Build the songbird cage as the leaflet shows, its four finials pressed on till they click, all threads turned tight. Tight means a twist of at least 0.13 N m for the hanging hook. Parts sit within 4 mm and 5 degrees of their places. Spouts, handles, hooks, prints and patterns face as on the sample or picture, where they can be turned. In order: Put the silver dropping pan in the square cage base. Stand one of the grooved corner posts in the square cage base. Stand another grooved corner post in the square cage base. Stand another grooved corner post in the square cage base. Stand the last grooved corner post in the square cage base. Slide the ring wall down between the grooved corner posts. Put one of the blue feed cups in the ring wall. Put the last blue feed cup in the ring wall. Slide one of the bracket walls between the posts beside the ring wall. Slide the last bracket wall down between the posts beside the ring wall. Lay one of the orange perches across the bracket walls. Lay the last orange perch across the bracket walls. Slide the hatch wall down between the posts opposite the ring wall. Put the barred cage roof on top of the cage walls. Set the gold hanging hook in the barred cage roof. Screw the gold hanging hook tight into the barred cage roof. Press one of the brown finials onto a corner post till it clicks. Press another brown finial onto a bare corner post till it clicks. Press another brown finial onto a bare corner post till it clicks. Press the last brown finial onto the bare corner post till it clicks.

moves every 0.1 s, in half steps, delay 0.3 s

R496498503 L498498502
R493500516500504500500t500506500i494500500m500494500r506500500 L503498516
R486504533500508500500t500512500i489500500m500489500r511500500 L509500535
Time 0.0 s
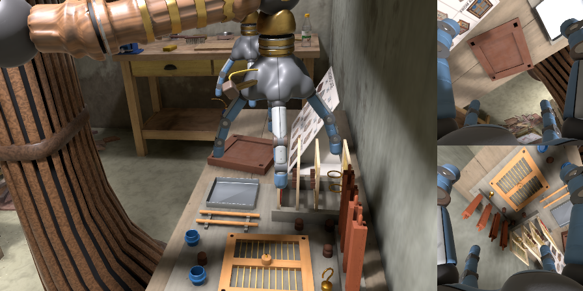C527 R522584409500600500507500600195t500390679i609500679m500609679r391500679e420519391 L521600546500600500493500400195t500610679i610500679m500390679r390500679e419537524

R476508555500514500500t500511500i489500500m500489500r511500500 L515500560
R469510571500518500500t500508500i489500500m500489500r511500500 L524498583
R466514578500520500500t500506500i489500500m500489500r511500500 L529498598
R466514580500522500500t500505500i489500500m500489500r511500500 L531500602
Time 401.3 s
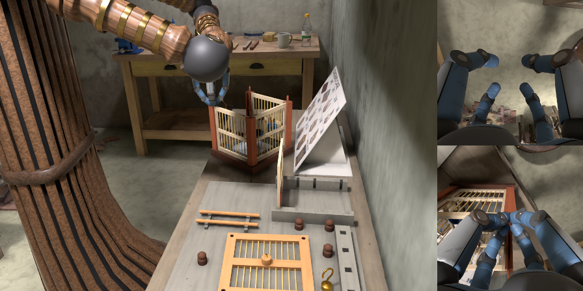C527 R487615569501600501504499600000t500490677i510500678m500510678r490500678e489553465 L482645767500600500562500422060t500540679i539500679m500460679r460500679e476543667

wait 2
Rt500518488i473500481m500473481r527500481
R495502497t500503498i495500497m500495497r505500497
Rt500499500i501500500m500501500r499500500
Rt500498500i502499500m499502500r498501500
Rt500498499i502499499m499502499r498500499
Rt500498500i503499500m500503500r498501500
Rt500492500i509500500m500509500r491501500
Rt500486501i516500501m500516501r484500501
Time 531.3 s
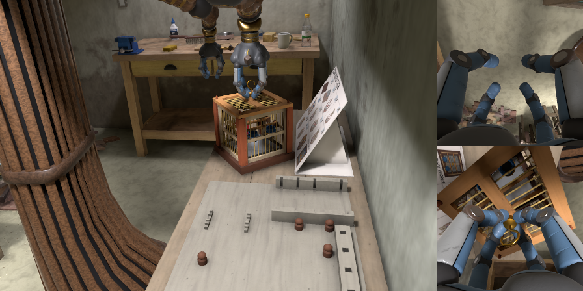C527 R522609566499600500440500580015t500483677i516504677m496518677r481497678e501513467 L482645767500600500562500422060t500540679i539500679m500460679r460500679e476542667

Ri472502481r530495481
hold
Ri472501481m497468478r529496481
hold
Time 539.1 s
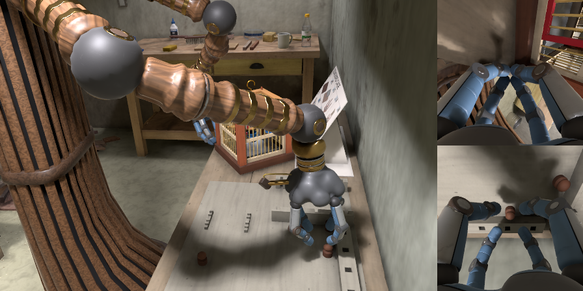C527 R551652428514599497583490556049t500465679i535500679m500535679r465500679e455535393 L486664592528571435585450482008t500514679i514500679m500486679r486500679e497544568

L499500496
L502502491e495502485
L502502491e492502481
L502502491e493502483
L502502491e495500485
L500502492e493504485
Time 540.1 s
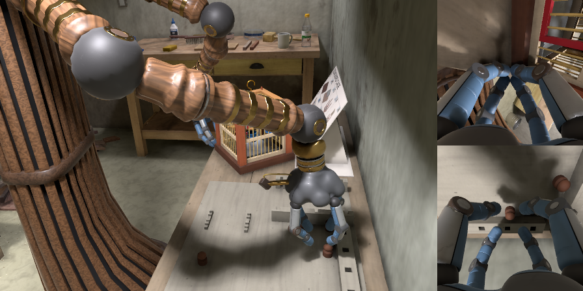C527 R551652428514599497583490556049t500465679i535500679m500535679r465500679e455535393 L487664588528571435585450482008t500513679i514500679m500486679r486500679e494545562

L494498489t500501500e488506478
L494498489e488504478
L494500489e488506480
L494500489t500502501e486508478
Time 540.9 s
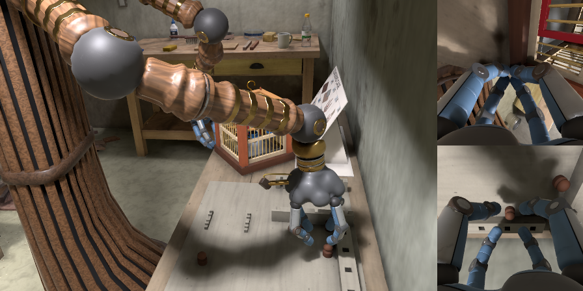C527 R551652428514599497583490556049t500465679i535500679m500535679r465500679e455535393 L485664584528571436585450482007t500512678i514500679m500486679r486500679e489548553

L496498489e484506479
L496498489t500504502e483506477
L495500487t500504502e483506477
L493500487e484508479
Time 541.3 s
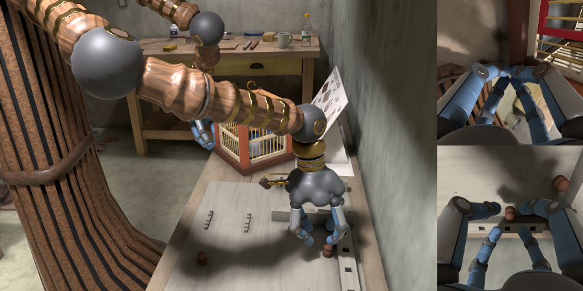C527 R551652428514599497583490556049t500465679i535500679m500535679r465500679e455535393 L484664582528571435585450482007t500513678i514500679m500486679r486500679e485550549

L495500487e481506477
L495500487t500504502e481506477
L495500487e481506477
L495500487e482506479
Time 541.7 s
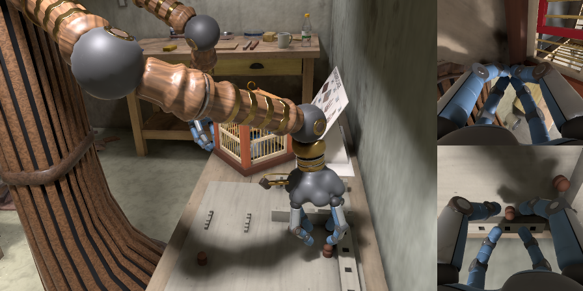C527 R551652428514599497583490556049t500465679i535500679m500535679r465500679e455535393 L483664579528571436585450482007t500513678i514500679m500486679r486500679e482552544

L495500487t500504502e479506477
L495500487e478508478
L495500487e478508478
L495498487t500503502e478506480
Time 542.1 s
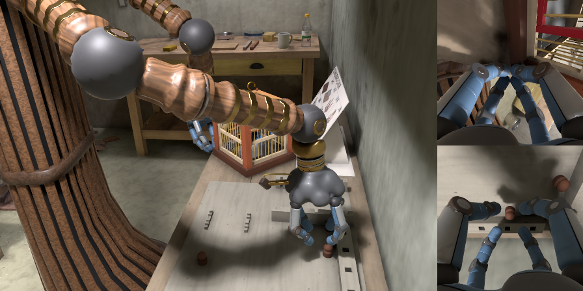C527 R551652428514599497583490556049t500465679i535500679m500535679r465500679e455535393 L482664577528571436585450482008t500514679i514500679m500486679r486500679e477554540

L495498487e478506480
L498500488e478506480
L498500488e478508480
L497500486e478506480
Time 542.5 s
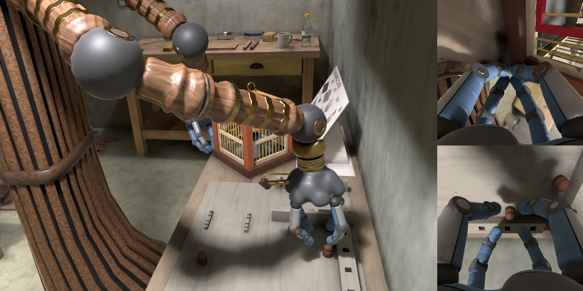C527 R551652428514599497583490556049t500465679i535500679m500535679r465500679e455535393 L481664575528571435585450482008t500514679i514500679m500486679r486500679e472556535

L497500486e476506480
L497500486e474506480
L496500489e474508480
L496498489e476506482
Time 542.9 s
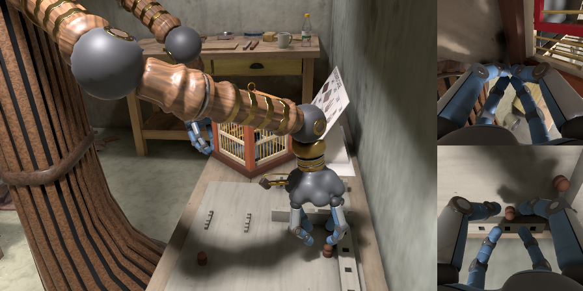C527 R551652428514599497583490556049t500465679i535500679m500535679r465500679e455535393 L481664572528571435585450482008t500513679i514500679m500486679r486500679e467557531

L498498490e485502486
hold
hold
hold
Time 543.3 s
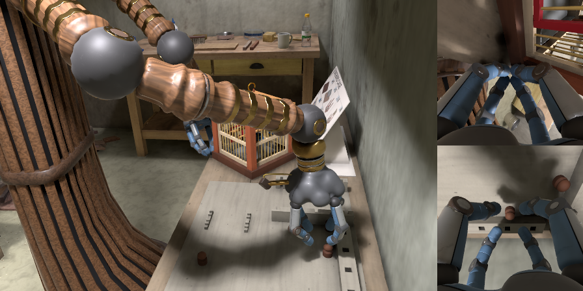C527 R551652428514599497583490556049t500465679i535500679m500535679r465500679e455535393 L480664570528571435585450482008t500514679i514500679m500486679r486500679e462559528

Lt500503501
hold
hold
hold
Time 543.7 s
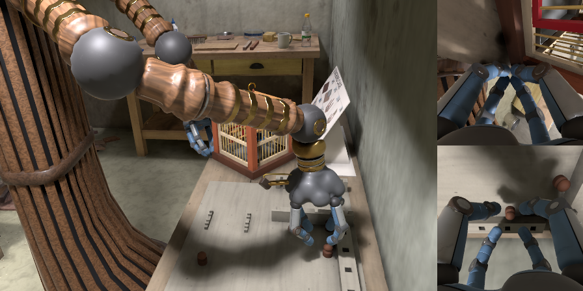C527 R551652428514599497583490556049t500465679i535500679m500535679r465500679e455535393 L480664569528571435585450482008t500514679i514500679m500486679r486500679e462559527

L498492523i501500500m500499500r499500500
L497484547t500508500i507500500m500493500r493500500
L493476572t500511499i512500500m500488500r488500500
L494472587t500514499i516500500m500484500r483500500
L495472584t500515499i518500500m500482500r482500500
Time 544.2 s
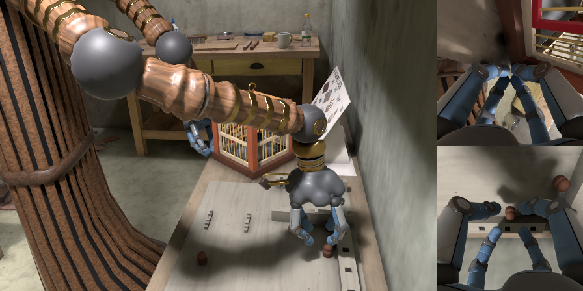C527 R551652428514599497583490556049t500465679i535500679m500535679r465500679e455535393 L480663574528571435585450482014t500518680i515500679m500485679r485500679e464561530

L494476576t500513499i516500500m500484500r484500500e544508563
L494476574t500508500e578478581
L495474582500500500500e592464599
L497472592502502502500e585464606
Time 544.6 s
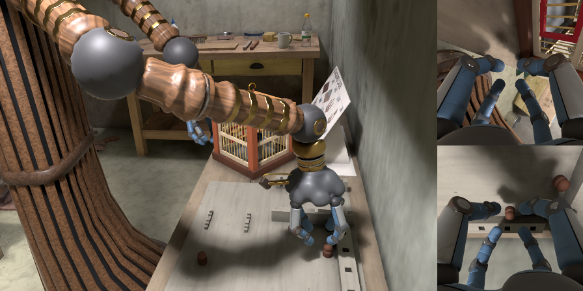C527 R551652428514599497582490556049t500465679i535500679m500535679r465500679e455535393 L479657591528571435585450482051t500536678i535500678m500465678r465500678e470566542

L498476598504504501500e573466606
L499482602509506502500e565460606
L499488602513508502500e558452605
L501494602515510503500e552446602
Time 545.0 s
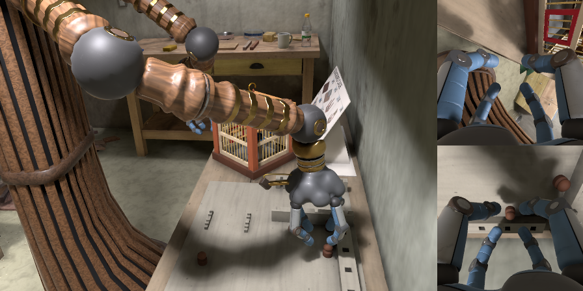C527 R551652428514599497583490556049t500465679i535500679m500535679r465500679e455535393 L479652608528572436585450481060t500540679i540500679m500460678r460500678e487559565

L503496603515510503500e535462587
L503494603515510503500e525468577
L501494604517510503500e517474568
L503494603517510503500e506490556
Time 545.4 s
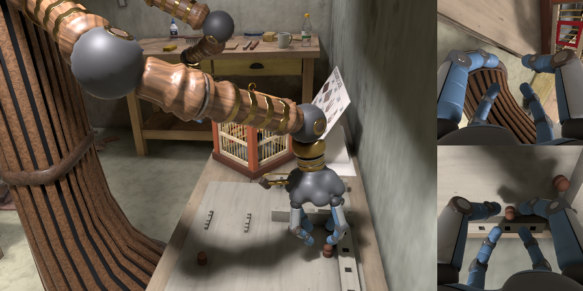C527 R551652428514599497583490556049t500465679i535500679m500535679r465500679e455535393 L479650630523577441584453472060t500540679i540500679m500460678r460500678e498550588

L503494601516510501500e496506545
L503494601516510501500e492510544
L503494601516508501500e492510544
L503496601517508503500e492508546
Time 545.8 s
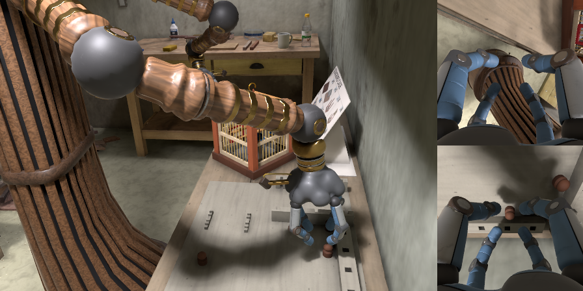C527 R551652429514599497583490556049t500465679i535500679m500535679r465500679e455535393 L479649656516585449582459459060t500540679i540500679m500460678r460500678e499548602

L503496601517508503500
L505494601516510501500
L502496599516510501500
L502496599516508501500e487502551
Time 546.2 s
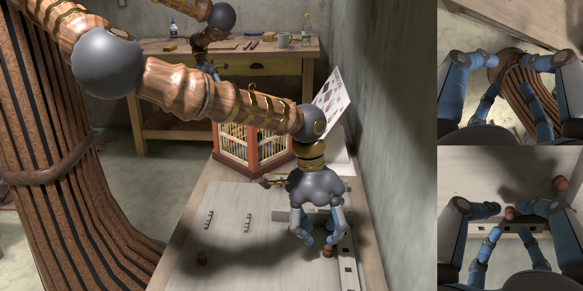C527 R551652429514599497583490556049t500465679i535500679m500535679r465500679e455535393 L480648676512589457580466451060t500540679i540500679m500460678r460500678e497550614

L502494599516508501500e486498554
L503494601516508501500e483500552
L503496601518508501500e482502554
L504496599518510501500e481500552
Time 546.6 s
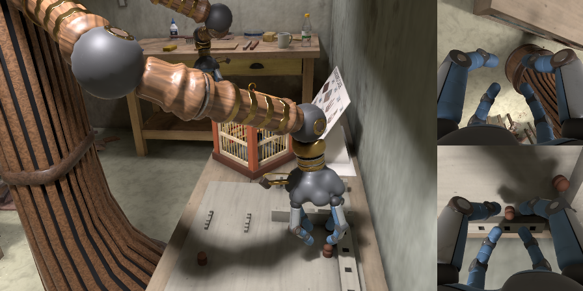C527 R551652429514599497583490556049t500465679i535500679m500535679r465500679e455535393 L480647701507594467576474441060t500540679i540500679m500460678r460500678e494551626

L504494599516510501500e475508550
L502494599516508501500e471510552
L502496599518508499500e472502554
L507494600518510499500
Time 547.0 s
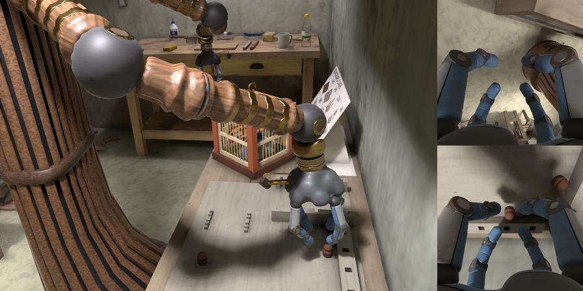C527 R551652429514599497583490556049t500465679i535500679m500535679r465500679e455535393 L481646724503597478572482432060t500540679i540500679m500460678r460500678e489551639

L504494599516510501500
L504494597516508501500
L505494593516508499500
L505494582516508499500e469484553
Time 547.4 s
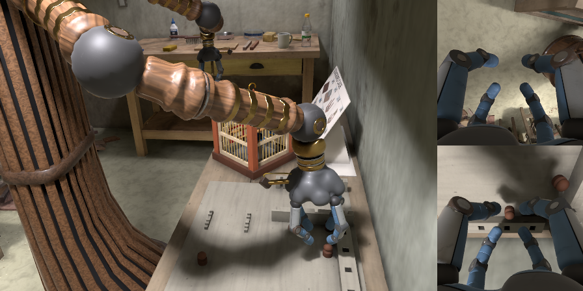C527 R551651429514599497583490556049t500465679i535500679m500535679r465500679e455535393 L481646743501599487567490427060t500540679i540500679m500460678r460500678e481551653

L504494562514506497500
L503494540510504498500
L503498518
L503498504
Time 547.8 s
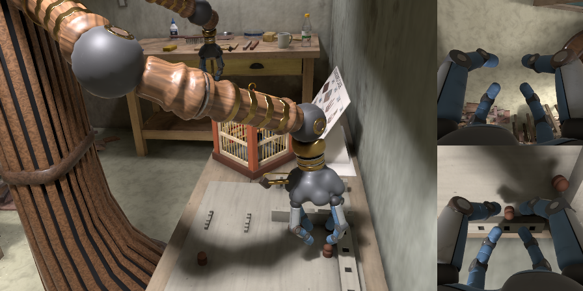C527 R551651429514599497583490556049t500465679i535500679m500535679r465500679e455535393 L481645765499600498562499422060t500540679i540500679m500460678r460500678e473548666

hold
hold
hold
hold
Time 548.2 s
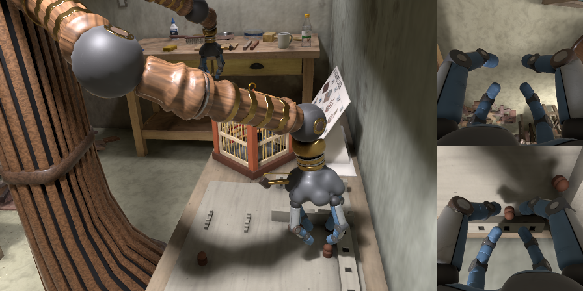C527 R551652429514599497583490556049t500465679i535500679m500535679r465500679e455535393 L482645767499600500562500421060t500540679i540500679m500460678r460500678e472547667

L497496496
L499496494
hold
hold
hold
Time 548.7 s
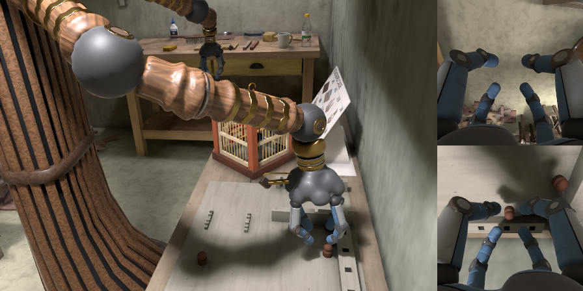C527 R551651429514599497583490556049t500465679i535500679m500535679r465500679e455535393 L482645767499600500562500421060t500540679i540500679m500460678r460500678e472548667

R498514498
R496532499
R495540497 L498496498
R497538496500500500500
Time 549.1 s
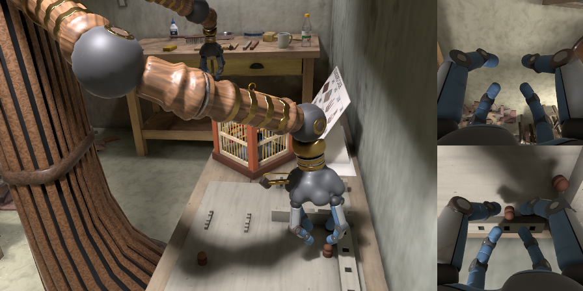C527 R551652429514599497583490556049t500465679i535500679m500535679r465500679e455536393 L482645767499600500562500421060t500540679i540500679m500460678r460500678e472548667

R498534498
R498526498
Re510504510
R498502498
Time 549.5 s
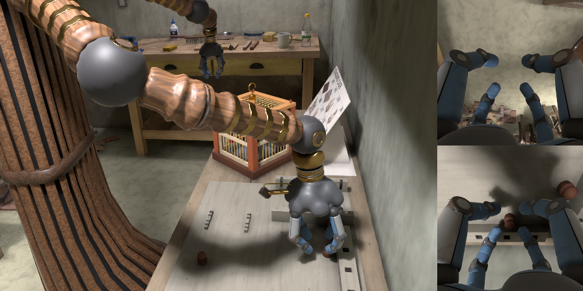C527 R551660428514599497583490556049t500465679i535500679m500535679r465500679e455541396 L482645767499600500562500421060t500540679i540500679m500460678r460500678e472548667

hold
hold
hold
hold
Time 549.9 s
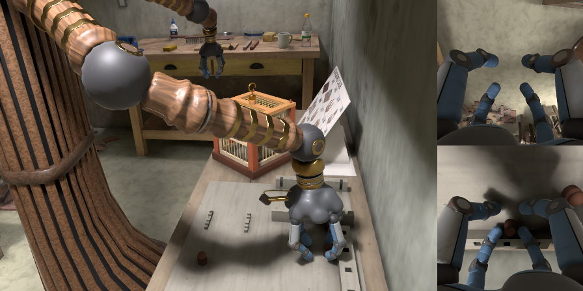C527 R550663428514599497583490556049t500465679i535500679m500535679r465500679e456542397 L482645767499600500562500421060t500540679i540500679m500460678r460500678e472547667

hold
R499500496
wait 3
R500498498t500505500i495500500m500495500r505500500
R502498498m500490500
R502498500t500505500i495500500m500495500r506500500
R502498500t500505500i494500500m500495500r506500500
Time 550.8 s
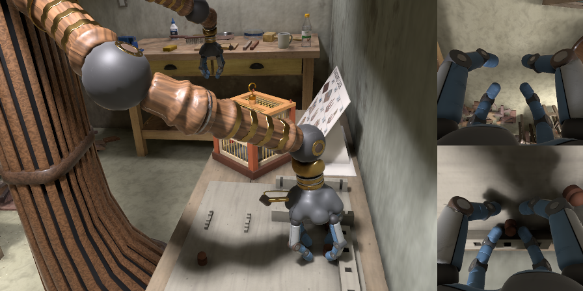C527 R551663428514599497583490556048t500466679i534500679m500534679r466500679e456542397 L482645767499600500562500421060t500540679i540500679m500460678r460500678e472547667

R502498498t500505500i495500500m500497500r505500500
R498498498t500502499i496500498m500495498r504500498
R486498501t500502497i495500496m499493496r506501496
R476498502t500501500i499500500m499498500r502501500
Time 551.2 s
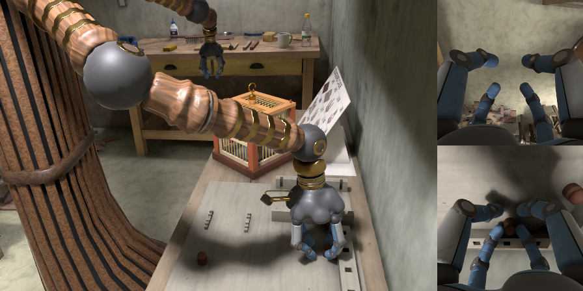C527 R552663428514599497583490556035t500473679i528500679m500528679r472499679e457542398 L482645767499600500562500421060t500540679i540500679m500460678r460500678e472547667

R470498504r502502501
R470500504m498500501
R470500504m497499500
R474500505r503502499
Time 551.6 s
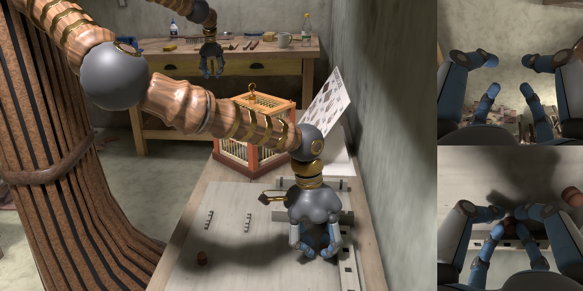C527 R549663429514599497583490556030t500475678i524500678m502525679r473498679e454542395 L482645767499600500562500421060t500540679i540500679m500460678r460500678e472547667

R484500501
Rm497498499r504502498
Rm497497499
Rr505503498
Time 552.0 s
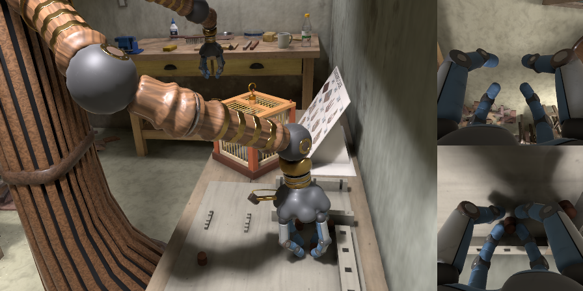C527 R543663430514599497582490556031t500475679i525500679m501526680r473499680e450542393 L482645767499600500562500421060t500540679i540500679m500460678r460500678e472547667

Rt500497500i503500500m497500499r501503498
Rt500491500i508500500m497506498r495503498
Rt500492500m497507498r494503498
Rm498507498r494502498
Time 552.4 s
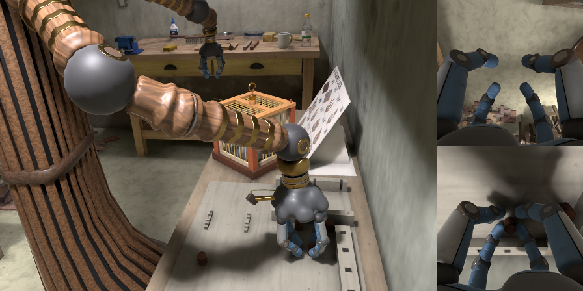C527 R543663430514599497583490556032t500475679i525500679m501527680r474499679e450542393 L482645767499600500562500421060t500540679i540500679m500460678r460500678e472547667

Rm500504500r496500500
Rm502501501r498498501
hold
Rr500499501
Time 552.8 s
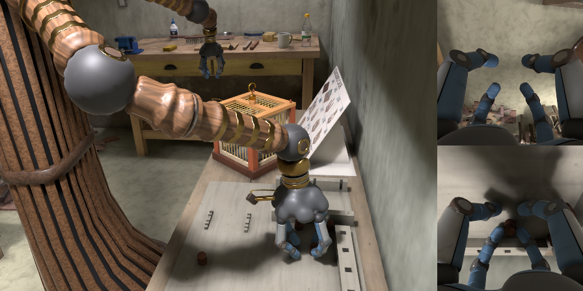C527 R543663430514599497583490556047t500467679i532500679m498534677r468502677e450542393 L482645767499600500562500421060t500540679i540500679m500460678r460500678e472547667

R500500498500500502500
R509500496501500508500
R519500494503500516500e547496534
R523500494503500518500
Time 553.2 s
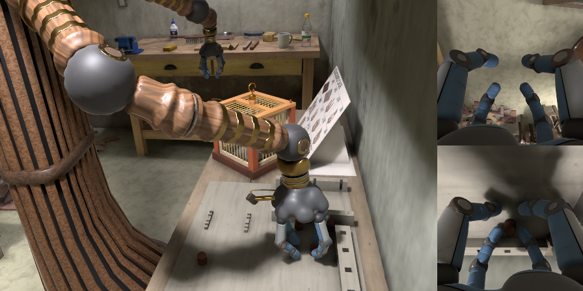C527 R543663430512599497583491556047t500467679i533500679m500534678r466500679e451542393 L482645767499600500562500421060t500540679i540500679m500460678r460500678e472547667

R522500496503500516500
R510500498502500510500
hold
hold
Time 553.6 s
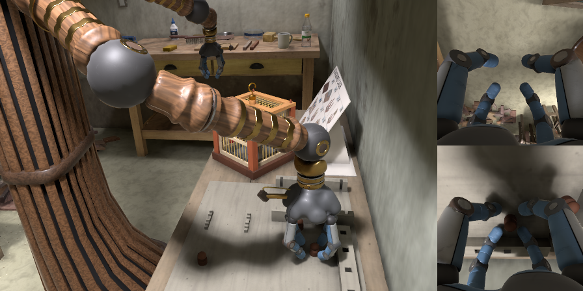C527 R548663429500600500583500555047t500467679i533500679m500534678r466500679e460542400 L482645767499600500562500421060t500540679i540500679m500460678r460500678e473548667

R497498496
hold
Rt500505500i495500500m500496500r505500500
R502498498
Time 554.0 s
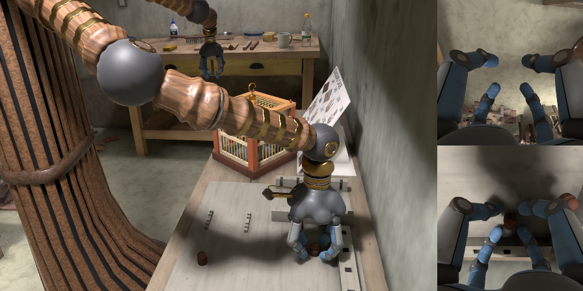C527 R548663429500600500583500556047t500467679i533500679m500534678r466500679e461542401 L482645767499600500562500421060t500540679i540500679m500460678r460500678e473548666

R504498497t500505500i495500500m500496500r505500500
Rt500505500i495500500m500496500r505500500
Rt500505500i495500500m500496500r505500500
Rt500505500i495500500m500496500r505500500
